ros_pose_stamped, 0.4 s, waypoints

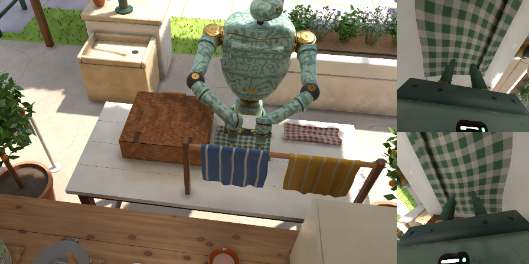R 478 -80 56, -33 1 -94, 94 0 -33, 36. L 481 58 55, -33 -1 -94, -94 0 33, 35. Base. Camera 1771 -70 1474, -67 -10 -73, -14 99 0
right_pose: {position: {x: 0.4782, y: -0.0797, z: 0.0559}, orientation: {x: -0.697, y: -0.697, z: 0.117, w: 0.122}}
right_gripper: {position: 0.0365}
left_pose: {position: {x: 0.4813, y: 0.0579, z: 0.0552}, orientation: {x: 0.699, y: -0.695, z: -0.115, w: 0.122}}
left_gripper: {position: 0.0355}
base: {forward: 0.0000, left: 0.0000, turn_left: 0.000}

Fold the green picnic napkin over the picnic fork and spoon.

right_pose: {position: {x: 0.5293, y: -0.0788, z: 0.0460}, orientation: {x: -0.706, y: -0.708, z: -0.004, w: 0.005}}
left_pose: {position: {x: 0.5326, y: 0.0577, z: 0.0451}, orientation: {x: 0.710, y: -0.705, z: 0.001, w: 0.004}}
base: {forward: 0.0000, left: -0.0001, turn_left: 0.000}
